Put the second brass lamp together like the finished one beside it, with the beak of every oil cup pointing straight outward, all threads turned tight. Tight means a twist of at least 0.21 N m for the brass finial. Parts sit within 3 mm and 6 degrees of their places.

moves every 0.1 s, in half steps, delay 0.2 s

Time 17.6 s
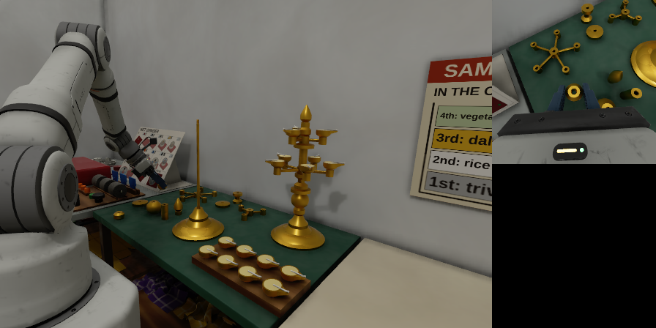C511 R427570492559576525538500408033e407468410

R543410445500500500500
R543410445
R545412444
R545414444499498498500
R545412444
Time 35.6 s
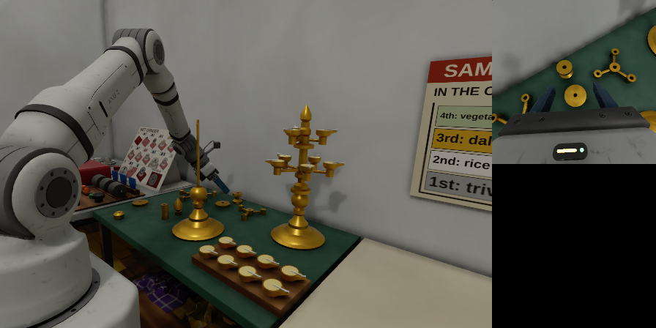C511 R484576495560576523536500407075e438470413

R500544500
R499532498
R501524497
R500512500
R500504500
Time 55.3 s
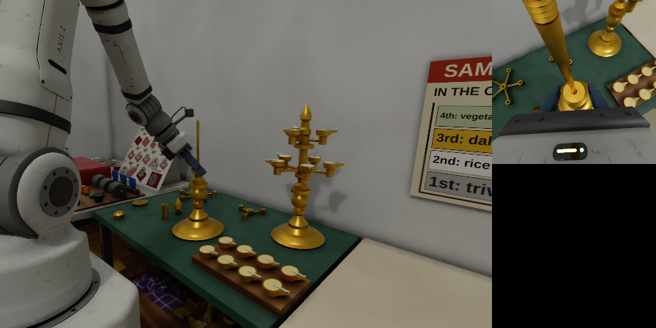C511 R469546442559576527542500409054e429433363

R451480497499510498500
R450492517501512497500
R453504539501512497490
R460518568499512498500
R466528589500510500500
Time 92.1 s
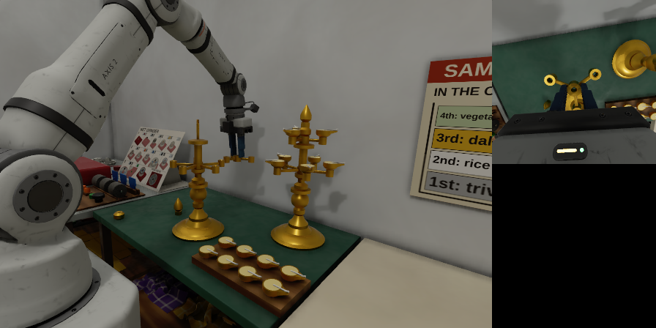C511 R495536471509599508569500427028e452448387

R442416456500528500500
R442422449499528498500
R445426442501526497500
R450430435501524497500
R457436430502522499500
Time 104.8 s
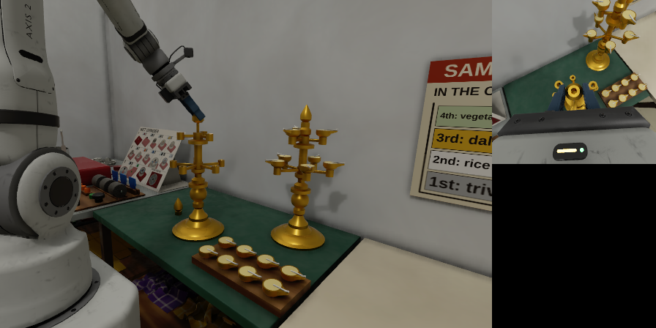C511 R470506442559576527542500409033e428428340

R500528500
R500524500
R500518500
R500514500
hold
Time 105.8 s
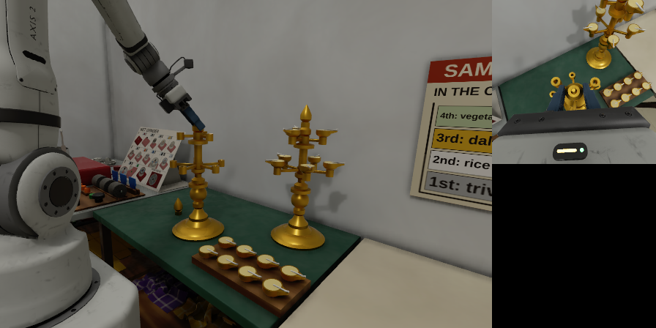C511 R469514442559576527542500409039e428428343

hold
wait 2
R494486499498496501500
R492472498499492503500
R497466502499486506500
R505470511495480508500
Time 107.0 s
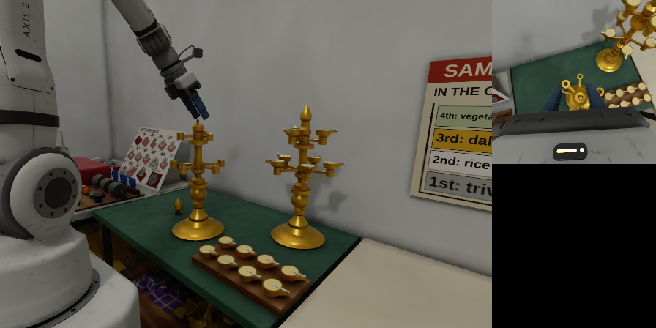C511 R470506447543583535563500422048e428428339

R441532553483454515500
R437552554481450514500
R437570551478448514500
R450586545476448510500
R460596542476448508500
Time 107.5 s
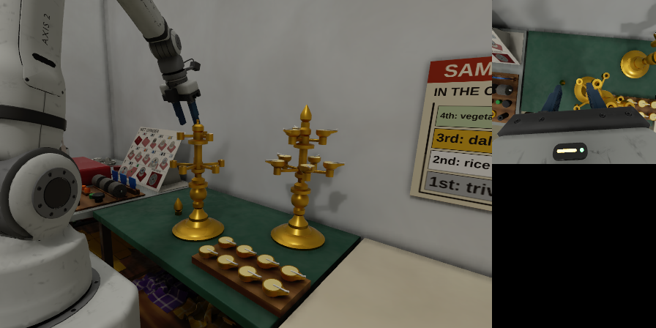C511 R457514460518592534588500453048e430430351

R468600536476448508500
R472602531477448505500
R476602529478450502500
R477604524480450498500
R483606515482448497500
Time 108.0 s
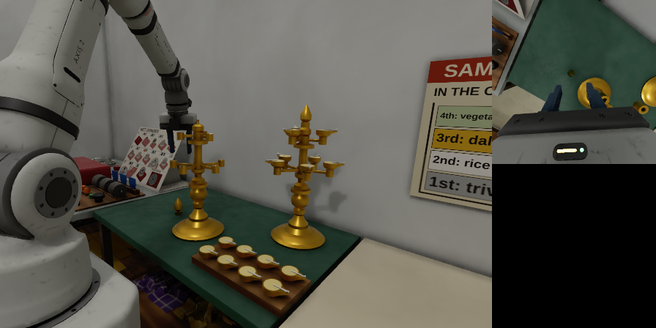C511 R448539470501599516600500498048e434438376

R490606504486446497500
R495598496489450497500
R497584492492456498500
R499562491496466498500
R501542490499478498500
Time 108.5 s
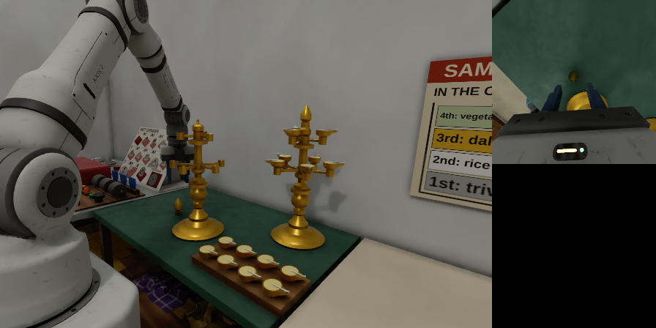C511 R444566472499600502591500542048e435451396

R501522494499488498500
hold
hold
hold
R499516498
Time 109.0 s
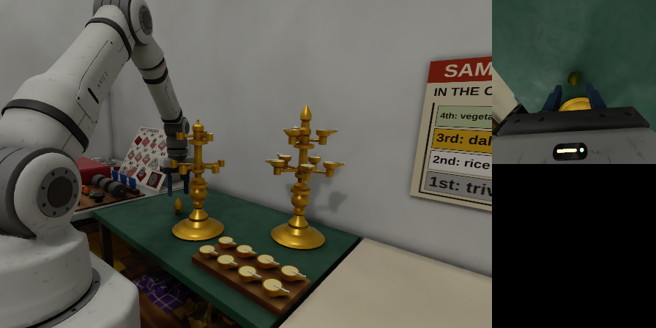C511 R445574471500600500583500555048e435456401

R500536500
R500552500
R500554500
R499544498
R500532500
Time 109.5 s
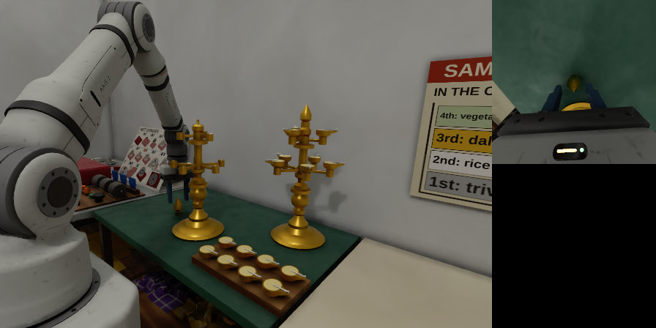C511 R445582471500600500584500555048e435459404

R500516500
hold
hold
R499498498501500502470
hold
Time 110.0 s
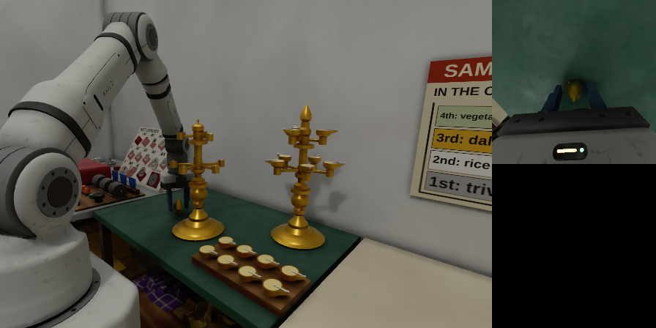C511 R445588471500600500584500555048e436462407

R500500500500500500500
hold
R500500500
hold
hold
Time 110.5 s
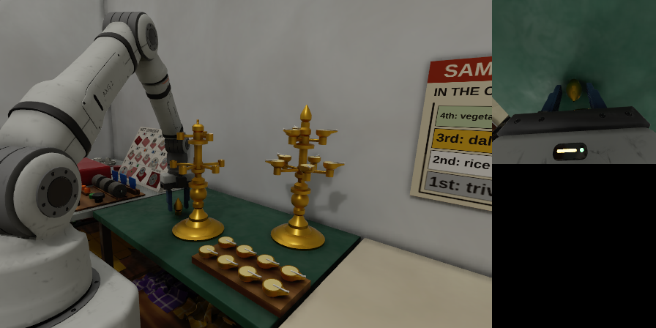C511 R444588471500600500584500555045e436462407

hold
hold
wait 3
R497480499
R496458498500496500500
R491430496499488498500
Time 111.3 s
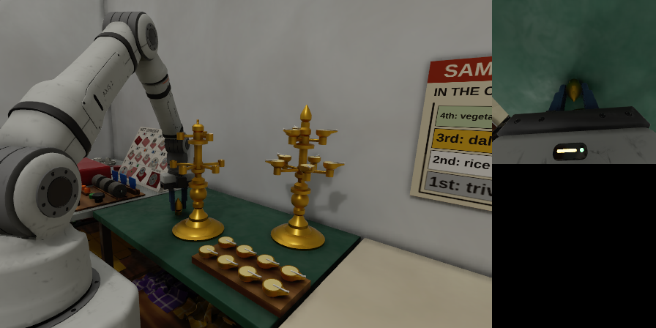C511 R445588471500600500584500555030e436462407

R483414492496478498500
R480398491495464496500
R485392488495452496500
R500388488498444497500
R513390487498438497500
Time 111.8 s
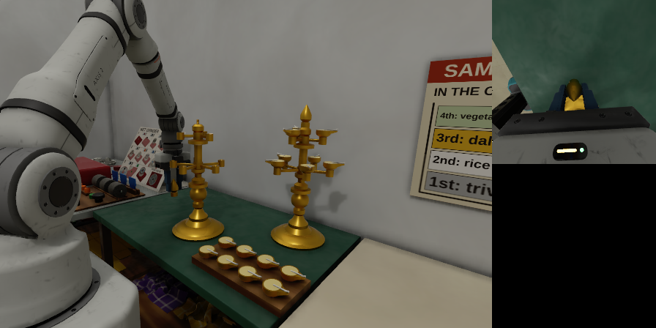C511 R441567469502600498571500571030e433453398

R528390485499434498500
R533394482499434498500
R535396476500434500500
R532398468499432503500
R532398461499432503500
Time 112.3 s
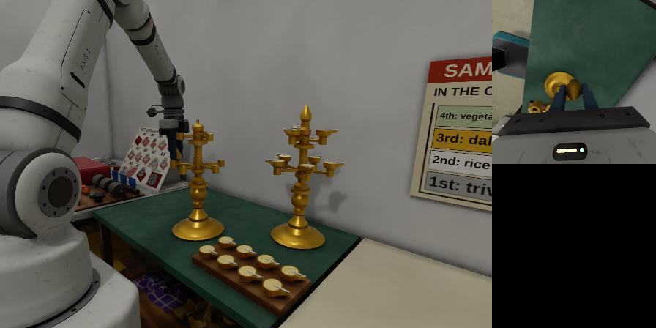C511 R446539465505600499522500598030e432442383

R536402456499432503500
R540406454499430503500
R543412452498430504500
R546420450498432504500
R547430447499436503500
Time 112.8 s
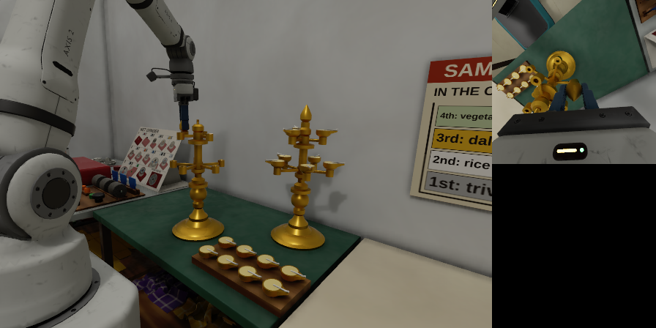C511 R456513454503600501461500592030e434434367

R542448450498446501500
R535464457498456501500
R524486474498470501500
R515500483500482500500
R506504491
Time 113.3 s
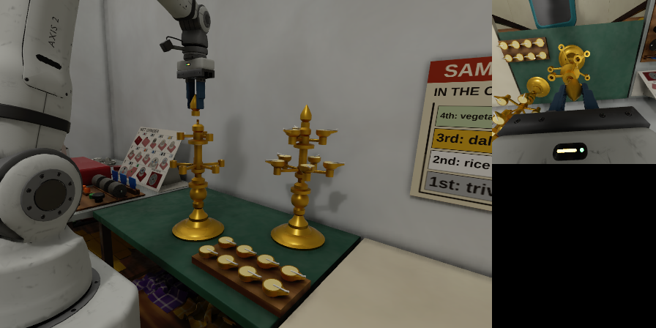C511 R466499442500600501422500563030e435431355

hold
hold
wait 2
R500500500
R500504500
R498508501
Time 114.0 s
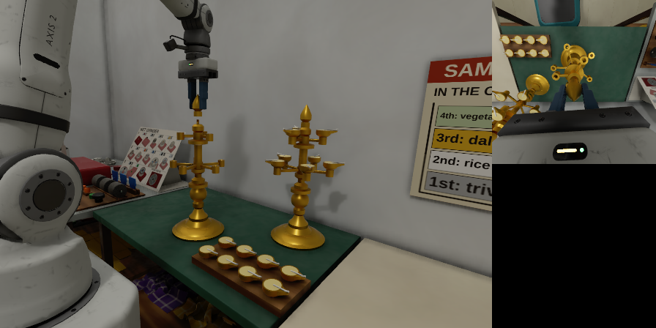C511 R468500441500600501419500559030e435431354

R498508501
R500508500
R500508500
R499510498
R499510498
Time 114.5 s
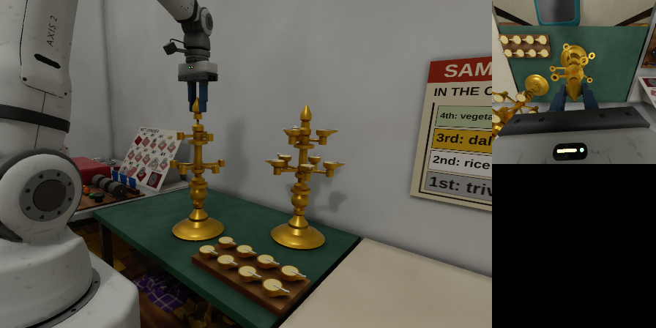C511 R468502441500600501419500559030e435431354

R500508500
hold
hold
R500500500500544500500
R500500500500590500500
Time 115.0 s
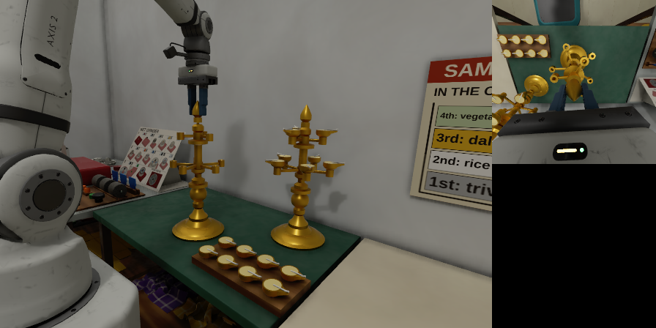C511 R468504441500600501419500559030e435431355

R500500500500612500500
R500500500500614500500
R500500500500614500500
R500500500500614500500
R500500500501614502500
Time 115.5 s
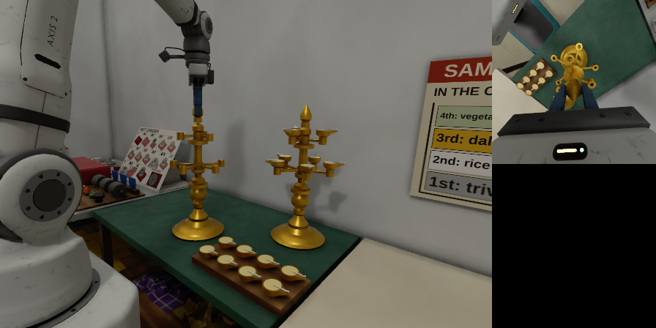C511 R468504441501600501488499599030e435431355

R500500500501614502500
R500500500500614500500
R500500500500614500500
R500500500500614500500
R500500500500612500500
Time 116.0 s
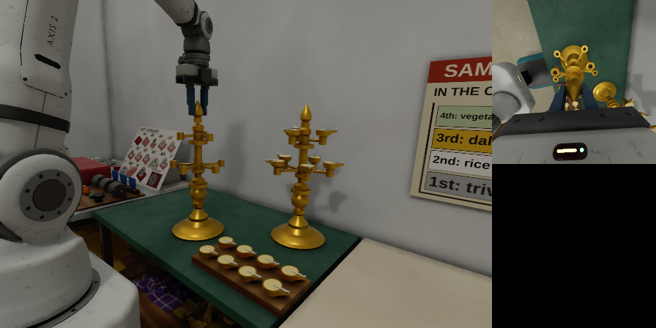C511 R468504441500600501578499562030e435431355

R500500500500612500500
R500500500500614500500
R500500500500614500500
R500500500500614500500
R500500500500614500500
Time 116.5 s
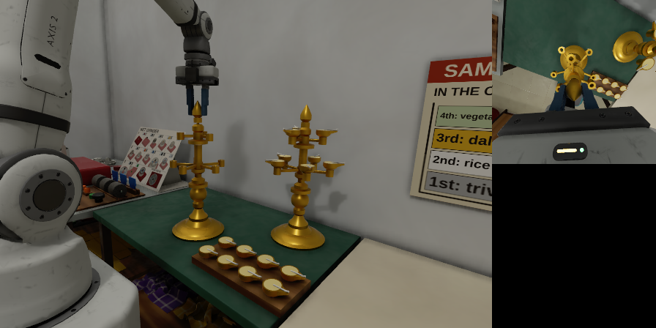C511 R468505441500600500594500466030e435431355

R500500500500614500500
R500500500500614500500
R500500500500614500500
R500500500500614500500
R500500500500614500500
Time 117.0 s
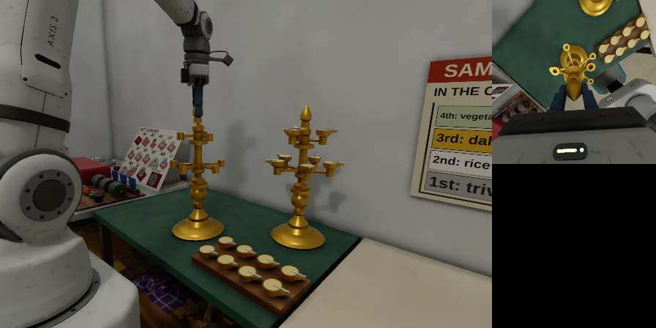C511 R468505441500600500520500402030e435431355

R500500500500614500500
R500500500500614500500
R500500500500614500500
R500500500500614500500
R500500500500614500500
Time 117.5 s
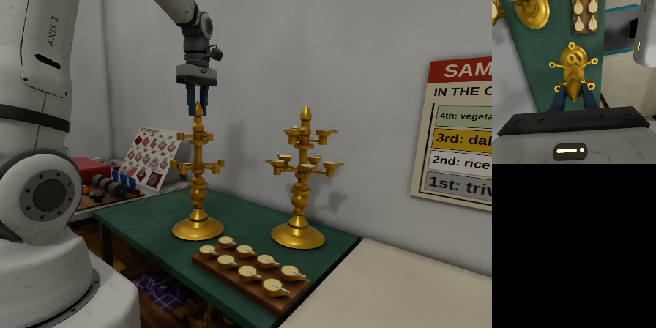C511 R468505441500600500427500431030e435431355

R500502500500606500510
R500502500500568500509
R500502500500528500500
hold
R500498500500492500500
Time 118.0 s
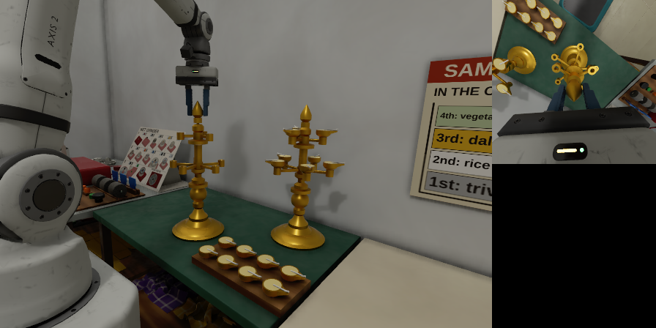C511 R468505441500600500400500506038e435431355

R500498500500452500500
R500500500500410500500
R500500500500388500500
R500500500500386500500
R500500500500384500500
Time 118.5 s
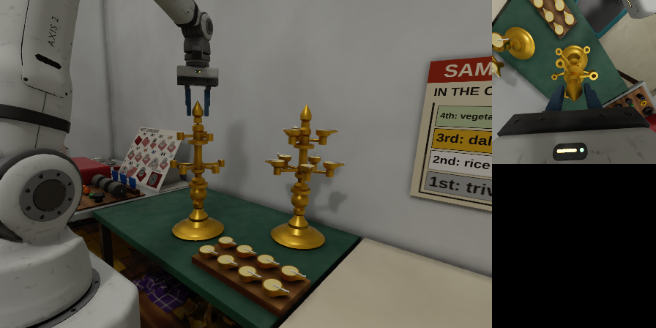C511 R468505441500600500406500465039e435431355

R500500500500384500500
R500498500500384500500
R500498500500384500500
R499500498500384500500
R499500498500384500500
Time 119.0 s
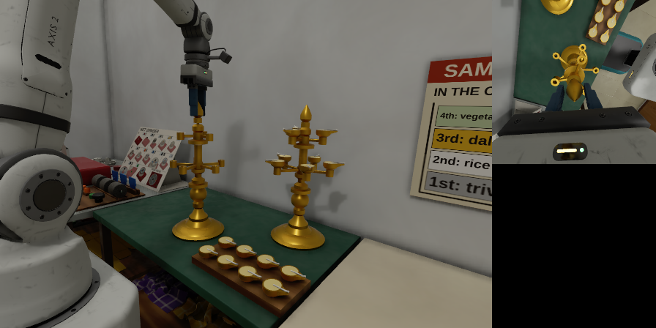C511 R468505441501600500483500401039e435431355

R500500500500384500500
R500500500500384500500
R500500500500384500500
R502500499500384500500
R502500499500384500500
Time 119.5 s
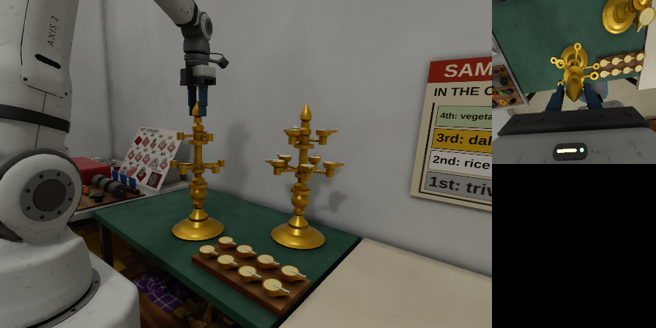C511 R468505441500600501576500435039e435431355

R500500500500384500500
R500500500500384500500
R500500500500384500500
R500500500499384498500
R500498500499384498500
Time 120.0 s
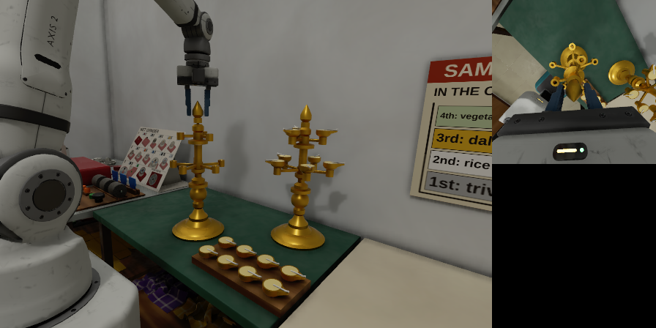C511 R468505441500600501594500533039e435431355

R500498500500384500500
R500500500500384500500
R500500500500384500500
R499500498500392500500
R500500500500430500500
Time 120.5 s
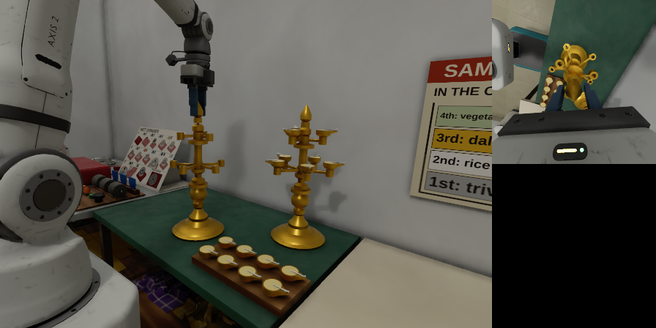C511 R468505441500600500519500598039e435431355

hold
hold
R500498500500500500484
hold
hold
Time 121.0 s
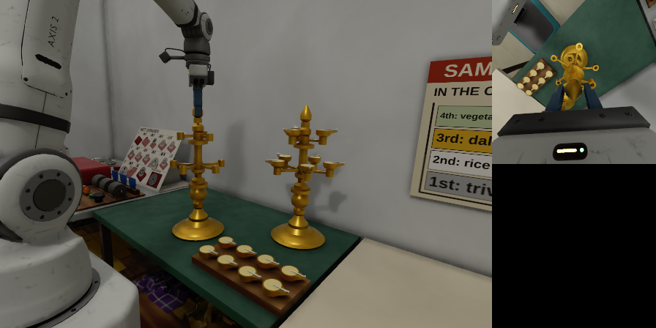C511 R468505441501600500478500597039e435431355

hold
hold
R500500500500502500491
hold
hold
R500500500500546500500
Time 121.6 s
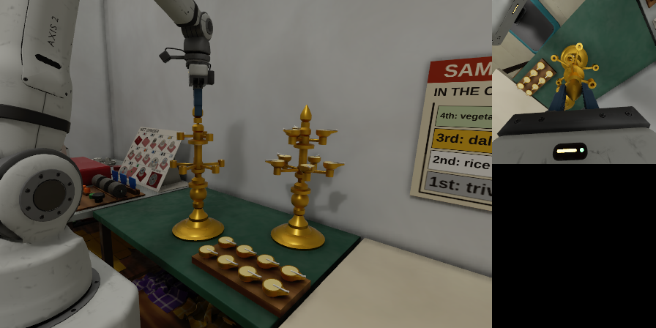C511 R468505441500600500478500598030e435431355

R500500500500592500500
R500500500500614500500
R500500500500616500500
R500500500500616500500
R500500500500616500500
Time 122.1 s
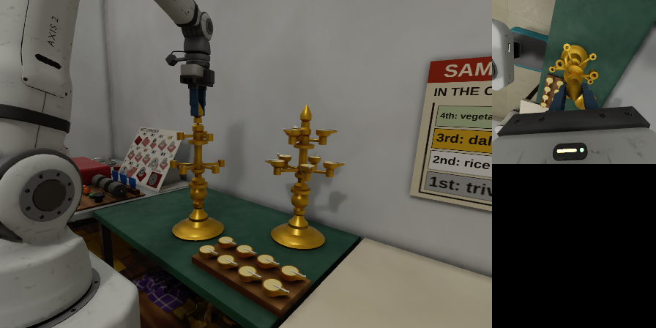C511 R468505441500600500539500592030e435431355

R500500500500616500500
R500500500500616500500
R500500500500616500500
R501500502500616500500
R501500502500616500500
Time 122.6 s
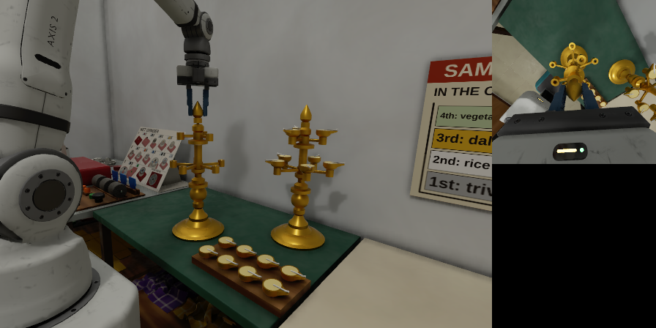C511 R468505440500600500599500513030e435431355

R501500502500616500500
R501500502500616500500
R501500502500616500500
R501500502500616500500
R501500502500616500500
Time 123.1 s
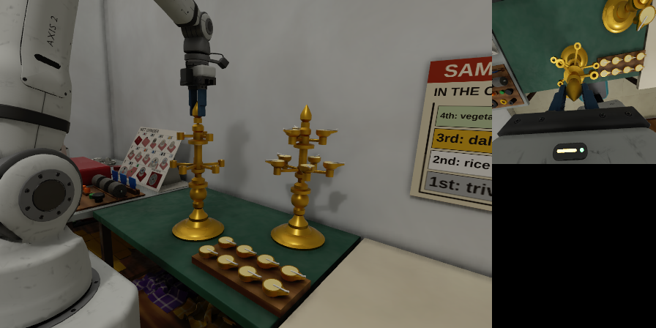C511 R467505441500600501561500421030e435431355

R503500501500616500500
R502500499500616500500
R502500499500616500500
R502500499500616500500
R502500499500616500500
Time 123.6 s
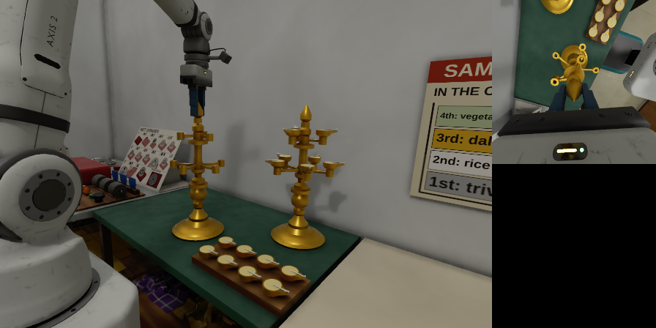C511 R467505441500600501463501407030e435431355

R502500499500616500500
R502500499500616500500
R502500499500608500510
R502500499500570500508
R502500499500528500500
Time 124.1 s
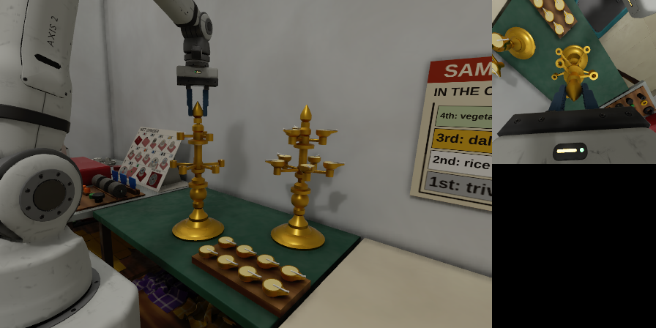C511 R468505441501600501401501485030e435431355

hold
R498500501500492500500
R498500501500454500500
R500500500500412500500
R499500498500388500500
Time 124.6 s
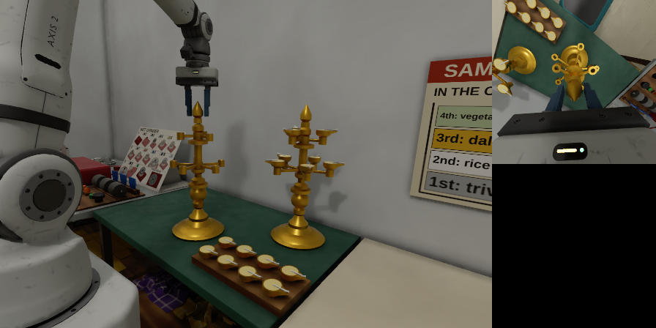C511 R468505441501600501400501501038e435431355

R499500498500384500500
R500500500500384500500
R500500500500384500500
R500500500498384501500
R500500500500384500500
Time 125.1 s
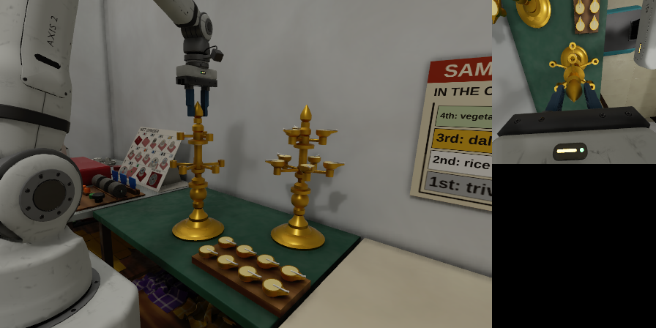C511 R468505441501600501444501417038e435431355

R500500500500384500500
R500498500500384500500
R500498500500384500500
R500500500500384500500
R500500500500384500500
